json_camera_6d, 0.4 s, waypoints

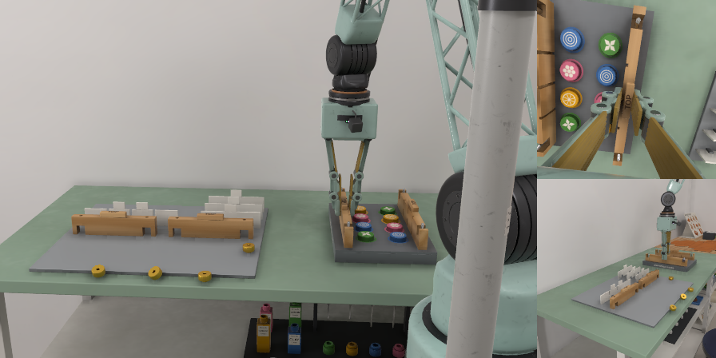R 176 58 1370, 0 96 29, -100 -2 6, 18. Base. Camera 530, 0 -96 -29
{"arm": {"position": [0.176, 0.058, 1.370], "rotation": [-0.058, 0.294, -0.954, -0.998, -0.018, 0.055], "gripper": 0.018}, "base": [0.000, 0.000, 0.000]}

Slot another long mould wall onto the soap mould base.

{"arm": {"position": [0.176, 0.058, 1.370], "rotation": [-0.059, 0.294, -0.954, -0.998, -0.018, 0.056], "gripper": 0.028}, "base": [0.000, 0.000, 0.000]}
